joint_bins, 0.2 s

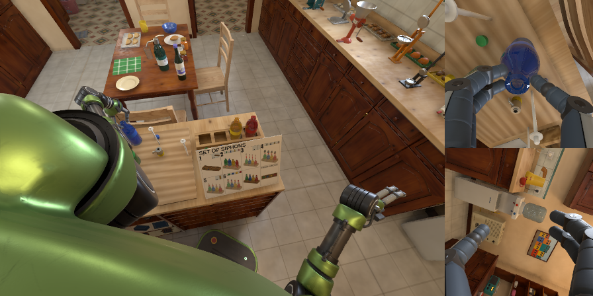R joints 9 -6 121 -34 -92 19, 514 -435 300, 64 -73 -24, 42 7 90, 80, tips 0 -49 146, 12 48 147, -12 48 147. L joints 65 48 41 34 -76 108, 408 811 193, -6 0 -100, 100 -2 -6, 30, tips 0 24 146, 12 -23 147, -12 -23 147. Torso joints 793. Base. Camera 95 34 934, 47 24 -85, 45 -89 0

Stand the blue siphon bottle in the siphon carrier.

128 128 128 128 128 128 161 128 128 128 128 128 128 128 128 128 128 128 128 128 128 128 40 128 125 128 128 131 128 128 130 128 128 128 128 128
